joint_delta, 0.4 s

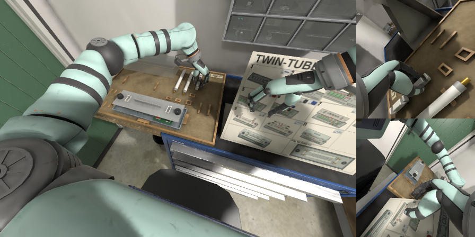R joints 111 82 -90 126 145 -57 -13, 359 -126 1144, 0 0 -100, 10 100 0, 32, tips 12 17 104, 20 62 105, 5 62 105. L joints 89 40 -79 62 142 -78 -34, 571 81 1009, -1 12 -99, 0 99 12, 13, tips 13 -27 105, 20 -52 106, 5 -52 105. Torso joints 286. Base. Head 18 52. Camera 107 23 1401, 52 19 -83, 31 -95 -3

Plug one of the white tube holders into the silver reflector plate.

R500500500500500500500501t500500500i500500500m500499500 L500500500500500500500487t501488497i499505499m500506498 B500500500 E500500
